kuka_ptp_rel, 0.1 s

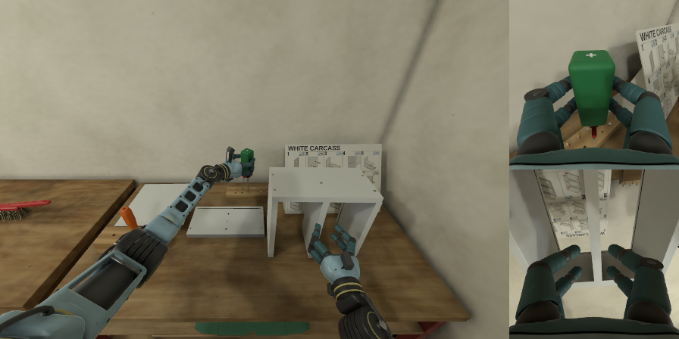R joints 2 23 -38 117 -46 -28 -24, 535 -51 185, 95 32 1, -32 95 6, 37, tips 18 -27 131, 19 27 131, -19 27 131, -19 -26 131. L joints 50 24 -23 48 -92 24 -148, 792 277 207, 92 -34 -18, -35 -94 -3, 34, tips 20 22 129, 19 -28 131, -19 -27 130, -19 23 130. Torso joints 749. Base. Head 18 33. Camera 137 29 629, 79 27 -55, 32 -95 0

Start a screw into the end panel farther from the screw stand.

R: PTP_REL {A1 -0.15, A2 0.05, A3 0.03, A4 0.18, A5 -0.09, A6 -0.01, A7 0.02}
R: GRIP(37.9)
L: PTP_REL {A1 0.32, A2 0.79, A3 -0.87, A4 1.30, A5 -1.53, A6 0.04, A7 2.89}
L: GRIP(19.5)
L: SET_index({index_x 0.0, index_y 0.0, index_z 1.0})
L: SET_ring({ring_x 0.0, ring_y 0.0, ring_z 1.0})
